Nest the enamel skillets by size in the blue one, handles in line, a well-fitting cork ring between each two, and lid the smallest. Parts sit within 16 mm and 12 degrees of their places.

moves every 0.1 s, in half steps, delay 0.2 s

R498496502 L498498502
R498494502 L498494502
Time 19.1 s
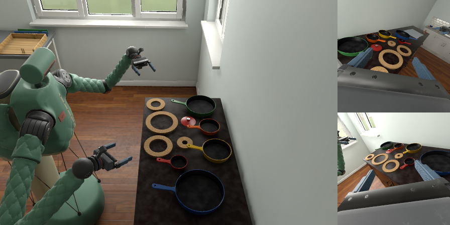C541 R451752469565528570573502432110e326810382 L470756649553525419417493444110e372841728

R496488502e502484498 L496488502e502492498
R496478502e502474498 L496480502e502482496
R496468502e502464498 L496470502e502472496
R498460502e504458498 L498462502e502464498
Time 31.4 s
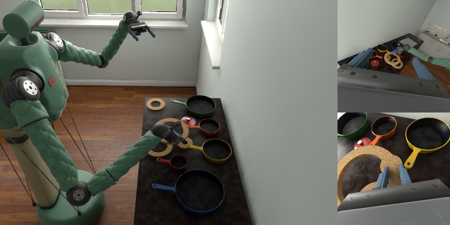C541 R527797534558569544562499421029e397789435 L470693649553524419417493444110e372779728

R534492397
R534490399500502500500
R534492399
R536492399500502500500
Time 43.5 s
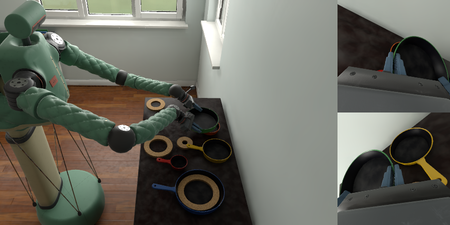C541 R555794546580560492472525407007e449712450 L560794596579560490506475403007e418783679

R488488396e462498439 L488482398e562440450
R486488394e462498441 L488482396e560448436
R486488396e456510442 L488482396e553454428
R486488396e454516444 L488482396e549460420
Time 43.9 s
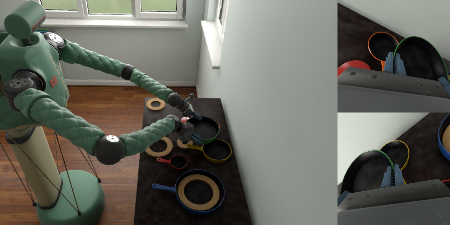C541 R553794523580560493473526407007e439709432 L558794573579560490507476403007e430769675

R486488396e454508448 L486482396e543466414
R486488400502502498500e460500455 L486484400e537474411
R486488398e458496457 L486484398e533478403
R486488396e459498459 L486484398e530478397
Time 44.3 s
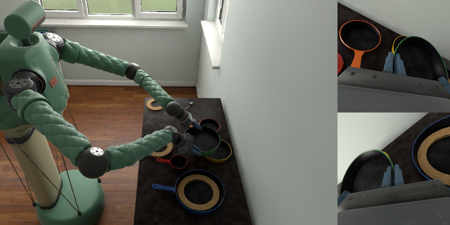C541 R550793500580560493473526407007e427709417 L555792550579560490506476403007e440759661

R486488398e461498463 L486484398e530464397
R486488396e461498467 L486486396e536438397
R486486396e463498469 L486486396e538420393
R488488396e463500471 L486486396e532416385
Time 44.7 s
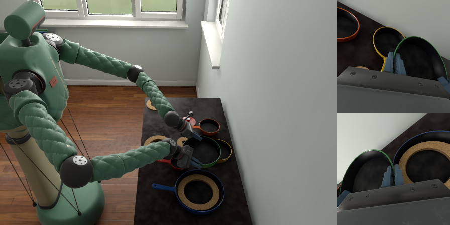C541 R548792477580560494473526407007e415706405 L553791527579560490507476403007e447753644

R486492400e467502477 L486488400496496500500e523418375
R486496398e471502481 L486492400e509442368
R486504400e475506485 L486500402e491482368
R489520412 L485518414e481498373
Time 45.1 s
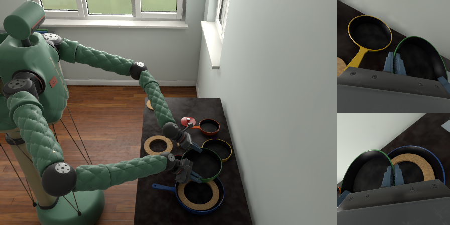C541 R546791454580560494473526407007e403704396 L551791504579560490507476403007e454733623

R489534430 L487532430e476510383
R492536458 L493534460e475528413
R493534484 L494534486496496500500e478540439
R496514502 L496516504e484530457
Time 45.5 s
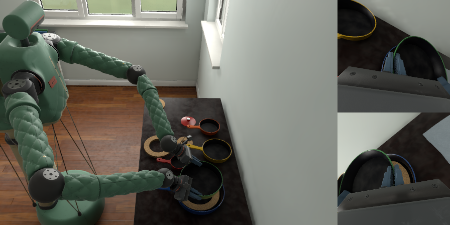C541 R544796434580559494474526407007e395705391 L549795484579560491507476403007e452728602

L494498506e489520462
R494490504502502500500 Le489514466
L492490502494494498500
hold
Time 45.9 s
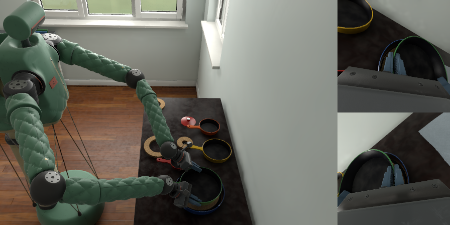C541 R544802431580560493473526407007e395708392 L549801482579560491507476403007e451731598

R498494500502504500500
hold
L498494502494494498500
R496492502
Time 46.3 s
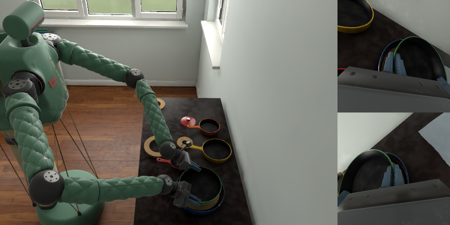C541 R544802431580559494473526407007e395708392 L548801482579560491508475404007e450732598

R494490504
R494488506
R494488506504504500500
hold
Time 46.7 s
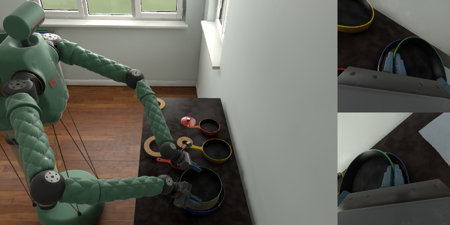C541 R544802431580560493473526407007e395708392 L549801482580560491509474404007e450732598

hold
R498506504500502502500 L496506500494496502500
R498520504500502504500 L496520500
R498526504 L496526500494496502500
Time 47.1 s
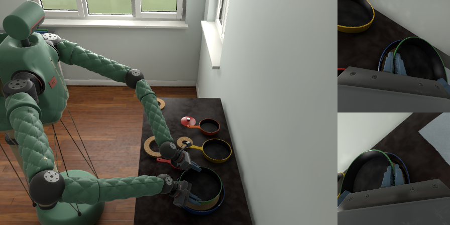C541 R544801432580560493473526407007e395708392 L549801482580560491509474404007e450732598

R496524502502502502500 L494524500
R494520504 L494518500496498500500
R494512504 L494510502
R494504504 L494502502
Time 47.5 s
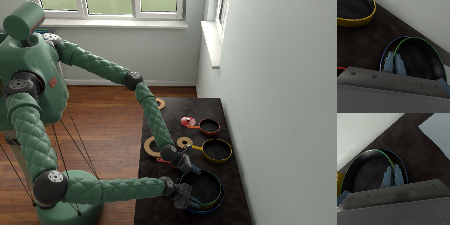C541 R544807432579561493473525407007e397710393 L549807482579561491510473404007e449736596

R496496504
hold
hold
R498496504500500500510 L498498500500500500510
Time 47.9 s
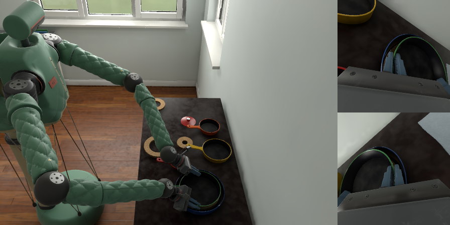C541 R544810432579561493473525407007e397712393 L549810482579561491510474404007e448737595

hold
hold
L498498502
R498500500
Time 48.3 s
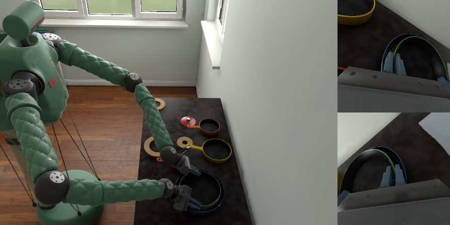C541 R544810432579561494473524407017e398712394 L548810482579561491508475403007e448737595

hold
hold
hold
R496484500 L496484508
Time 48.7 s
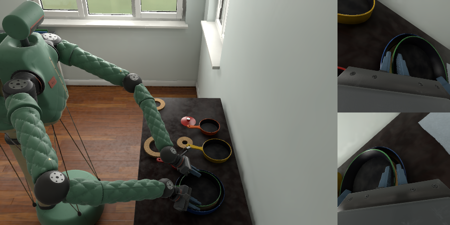C541 R544810432579561493473525407017e398712394 L549810481579561491509474404017e448737594

R496464494e512484506 L497462514
R492442498e504472500 L493440528500502500500
R484430511498500500500e500472498 L483434541502504500500e517468537
R471438533496502502500e500478500 L476442559504508500500e518470561
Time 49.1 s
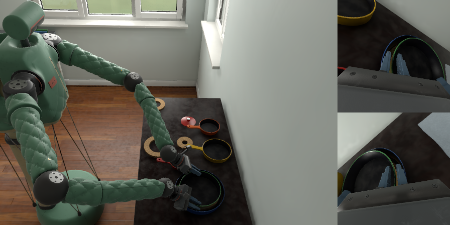C541 R544808431579561493473525407017e397710393 L549807482579561491510474404017e449736597

R458452558496502504500e506486502 L467458581504512500500e519474587
R449474576496502504500e510498506 L461476595506514500500e516478600
R447486582494504504500e516504509 L460478600506514500500
R445496582494504504500e522508513 L459482596506514500500
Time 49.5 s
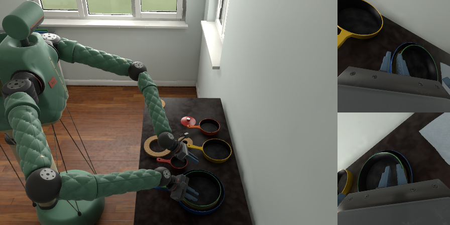C541 R538795438578562492472523407017e394704391 L544796495578561488504476403017e455727616

R445500582494504504500e529510517 L461482595508514500500
R443500584494504502500e533506519 L460482598508514500500
R445500582496502502500e537504523 L457482596506514500500
R443500584496502504536 L458478600506516500500
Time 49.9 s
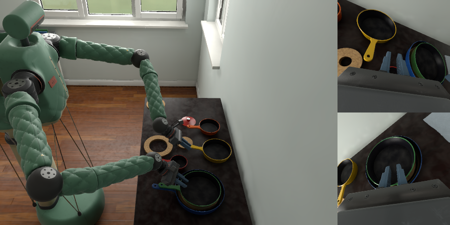C541 R527794456575564487468518407017e395704391 L536792516577561483494480402017e456720642

R443500584494504504500 L458478600508516500500e481472595
R443502586494504504500 L460482600508514500513e477472593
R445502582494504504500 L460482598506514500500e473476589
R445502582494504504500 L459482596506514498500e469476587
